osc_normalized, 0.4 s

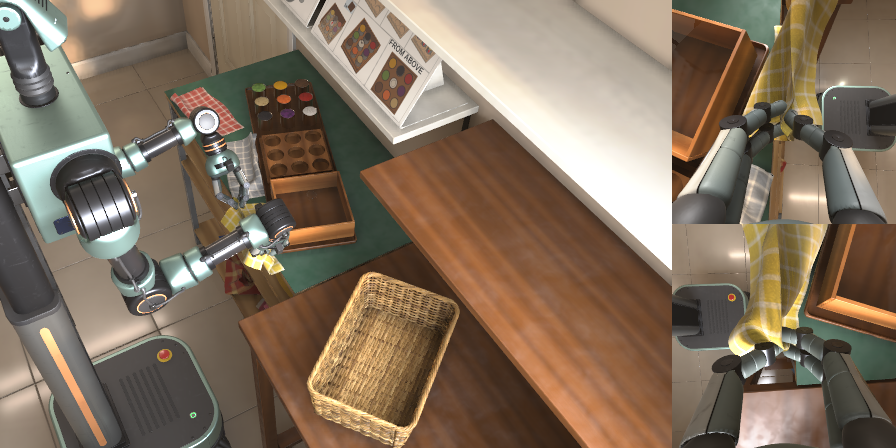R 435 -109 90, 6 38 -92, 100 0 7, 0, tips 0 -6 142, 12 0 141, -12 6 144. L 438 76 88, 7 -56 -82, -100 0 -8, 0, tips 0 8 146, 12 -5 147, -12 1 143. Base. Camera -9 -1137 1484, 35 55 -76, 86 -50 3

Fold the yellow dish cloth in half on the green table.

[-0.002, -0.012, 0.000, 0.003, -0.002, 0.000, 1.00, 0.000, 0.000, 0.000, 0.000, 0.000, 0.000, 0.000, 0.000, 0.000, -0.005, -0.011, 0.010, 0.005, -0.002, 0.000, 1.00, 0.000, 0.000, 0.000, 0.000, 0.000, 0.000, 0.000, 0.000, 0.000, -0.002, 0.243, 0.002]
